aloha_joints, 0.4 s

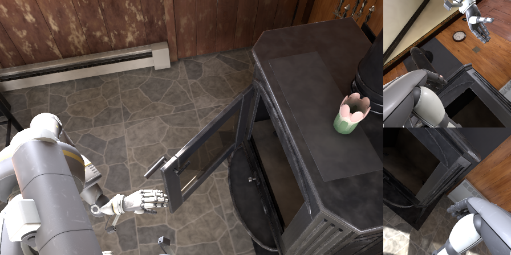R joints 142 35 -117 139 -139 83 -67, 594 -64 765, 0 0 -100, 100 0 0, 81, tips 13 -10 103, 18 89 104, 3 90 105, -11 90 102, -24 88 86. L joints 21 56 -52 119 70 64 -52, 496 179 654, 87 -17 -46, -44 12 -89, 81, tips 12 10 103, 18 -89 104, 3 -90 105, -11 -90 102, -24 -88 86. Torso joints 60. Camera 544 -237 1738, 9 54 -84, 98 -21 -2
[0.364, 0.973, -0.900, 2.070, 1.227, 1.115, -0.904, 1.00, 0.012, 0.010, 0.103, 0.018, -0.089, 0.104, 0.003, -0.090, 0.105, -0.011, -0.090, 0.102, -0.024, -0.088, 0.086, 2.487, 0.604, -2.034, 2.426, -2.421, 1.457, -1.162, 1.00, 0.013, -0.010, 0.103, 0.018, 0.089, 0.104, 0.003, 0.090, 0.105, -0.011, 0.090, 0.102, -0.024, 0.088, 0.086, 0.060]

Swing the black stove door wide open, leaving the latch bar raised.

[0.462, 0.657, -0.763, 2.002, 1.487, 1.179, -1.232, 1.00, 0.012, 0.011, 0.104, 0.018, -0.089, 0.104, 0.004, -0.090, 0.105, -0.011, -0.091, 0.102, -0.023, -0.087, 0.087, 2.483, 0.604, -2.036, 2.424, -2.424, 1.455, -1.162, 1.00, 0.013, -0.010, 0.103, 0.018, 0.089, 0.104, 0.003, 0.090, 0.105, -0.011, 0.090, 0.102, -0.024, 0.088, 0.086, 0.060]
